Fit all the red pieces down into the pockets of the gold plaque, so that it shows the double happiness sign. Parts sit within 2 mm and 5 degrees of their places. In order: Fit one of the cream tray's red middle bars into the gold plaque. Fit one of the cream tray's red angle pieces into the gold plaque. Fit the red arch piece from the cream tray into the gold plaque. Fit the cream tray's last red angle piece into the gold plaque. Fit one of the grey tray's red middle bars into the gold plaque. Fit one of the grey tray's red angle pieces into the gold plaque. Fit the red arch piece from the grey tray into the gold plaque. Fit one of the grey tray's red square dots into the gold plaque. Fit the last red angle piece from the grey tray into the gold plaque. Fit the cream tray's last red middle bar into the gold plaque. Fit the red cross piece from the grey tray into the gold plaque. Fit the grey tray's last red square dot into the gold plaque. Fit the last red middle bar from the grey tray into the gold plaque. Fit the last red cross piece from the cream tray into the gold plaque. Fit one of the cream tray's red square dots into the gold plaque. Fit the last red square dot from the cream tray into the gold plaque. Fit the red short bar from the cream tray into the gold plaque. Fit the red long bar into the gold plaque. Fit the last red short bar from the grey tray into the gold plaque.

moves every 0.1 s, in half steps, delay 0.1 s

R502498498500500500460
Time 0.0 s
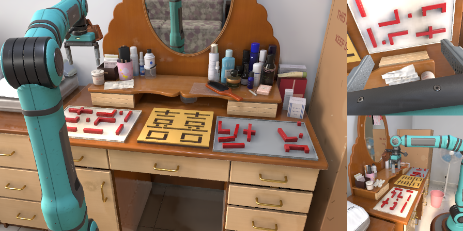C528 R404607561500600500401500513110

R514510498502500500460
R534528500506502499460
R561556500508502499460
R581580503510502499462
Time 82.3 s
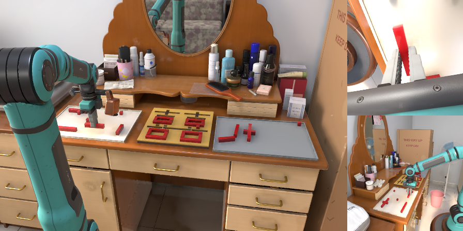C528 R414665534500600501518499598013

R635484526
R640494529
R642496529
R644498528
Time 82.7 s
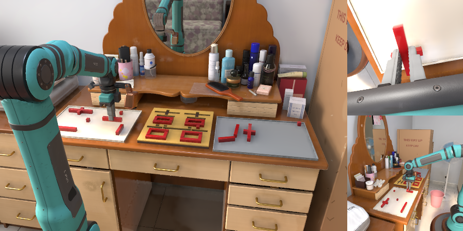C528 R431661538499600500518500598013

R644498528
R644500529
R642500529
R644500528
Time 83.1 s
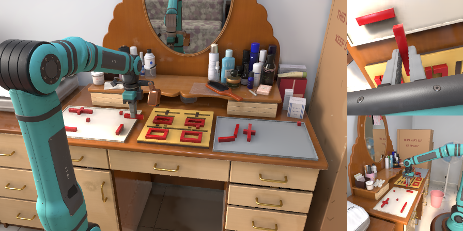C528 R457661543499600500518500598013

R644498528
R644498528
R642500529
R642500529
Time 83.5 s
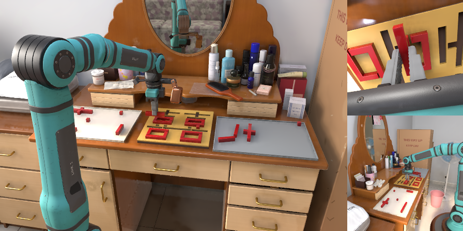C528 R480661548500600500518500598013

R642500529
R640502529
R635508528
R627514525
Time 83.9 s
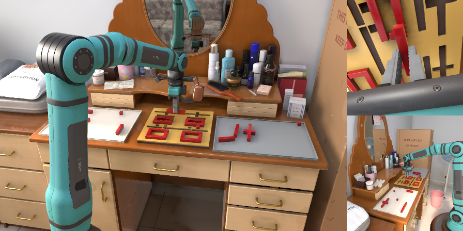C528 R503661553500600500518500598013

R604522521
R574526515
R542520508
R519510503
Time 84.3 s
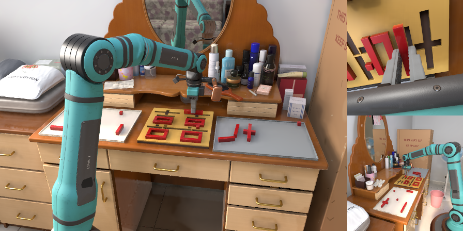C528 R521664557500600500518500598013

R504502499500500500500
R500498498
hold
hold
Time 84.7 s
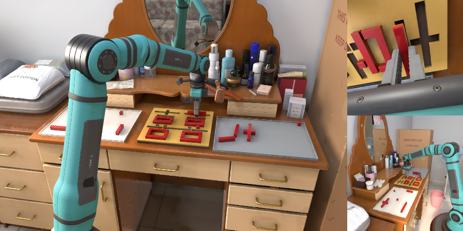C528 R524666557500600500518500598013

hold
hold
R496496499
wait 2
R496496499
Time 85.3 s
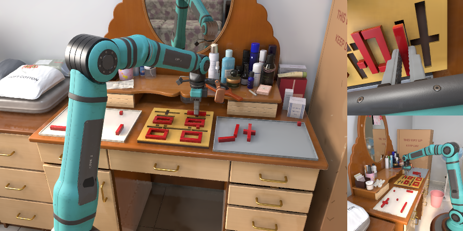C528 R523666557500600500518500598013

hold
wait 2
R498508498
R498516498
R498524500
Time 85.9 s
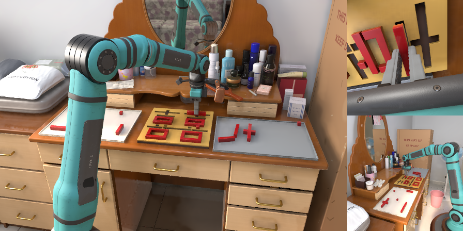C528 R523666557500600500518500598013

R498522500
R498520500
R498518498
R500512498
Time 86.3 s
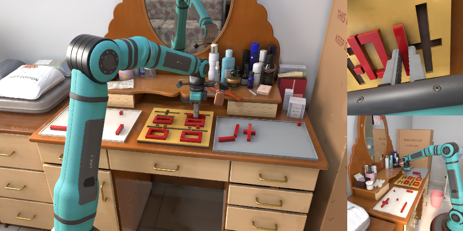C528 R523670557500600500518500598013

R498510498
hold
hold
R498504498
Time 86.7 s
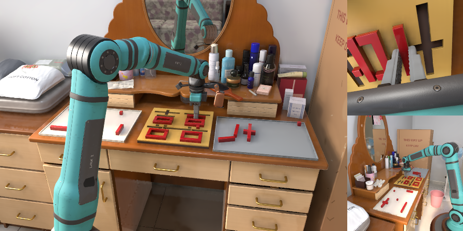C528 R523671557501600500518500598013

hold
R498502498500500502513
R498498498
hold
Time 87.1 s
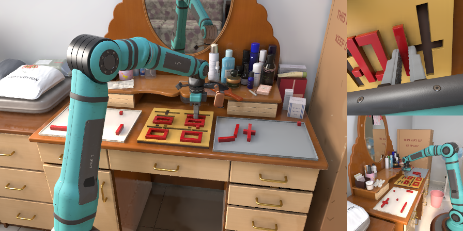C528 R523672557500600500518500598014

hold
hold
hold
R500480498
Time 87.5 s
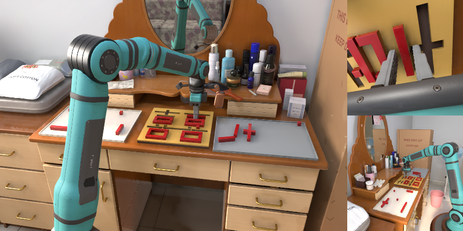C528 R523672557500600500518500598026

R501462496500498500500
R517438485500482500500
R539426468500464500500
R569432448500442498500
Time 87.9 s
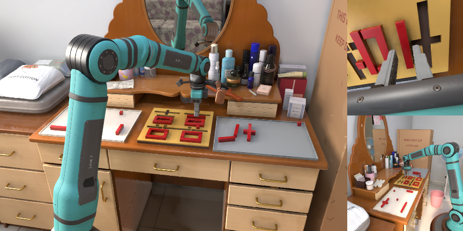C528 R524666556500600500514500599026

R589448432500428498500
R602470423500418500500
R609486419500414500500
R610494418500412500500
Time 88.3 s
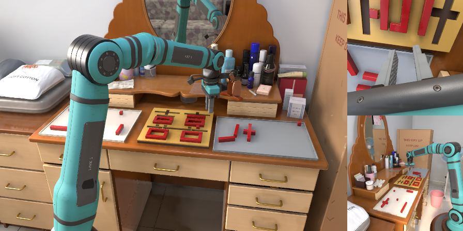C528 R539658546500600500474500597026

R610498416501412498500
R608502417501412498500
R609508418501414498500
R605522421498414499500
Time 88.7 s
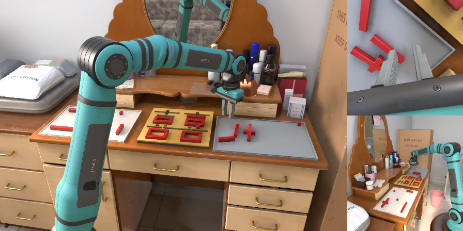C528 R557658533500600500432499573026

R594534428499416499500
R571544445499428498500
R548544463500444500500
R524532481500466500500
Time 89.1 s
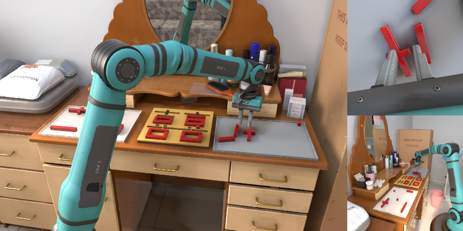C528 R572664522500600500407500536026

hold
hold
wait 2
R506500498
R512504497
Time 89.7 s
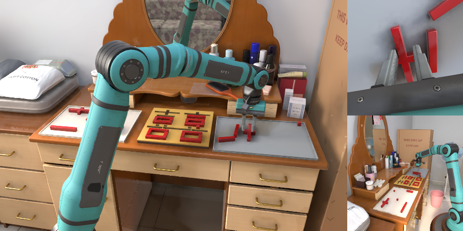C528 R574668521499600500403500526026

R512514497
R508522498
R502524499
R499520498
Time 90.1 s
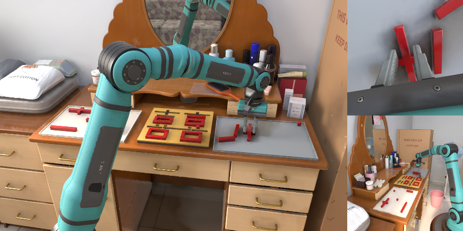C528 R576670520499600500403499526026

hold
R498504499
hold
R498498499500500500474
